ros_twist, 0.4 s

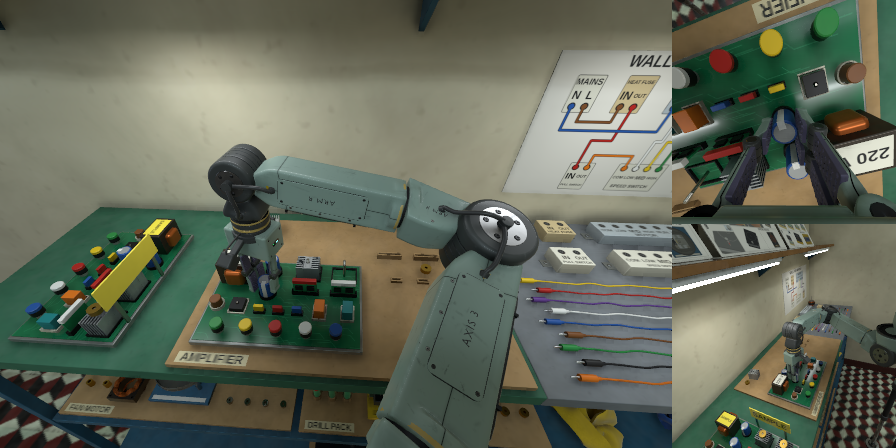R 601 175 68, 0 0 -100, 30 95 1, 28. Base. Head 4 38. Camera 241 6 505, 79 5 -61, 7 -100 0

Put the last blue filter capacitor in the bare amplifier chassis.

twist: {linear: {x: 0.000, y: 0.000, z: 0.015}, angular: {x: -0.01, y: -0.01, z: 0.00}}
gripper: {position: 0.038}
cmd_vel: {linear: {x: 0.000, y: 0.000}, angular: {z: 0.000}}
head: {pan: 0.00, tilt: 0.00}
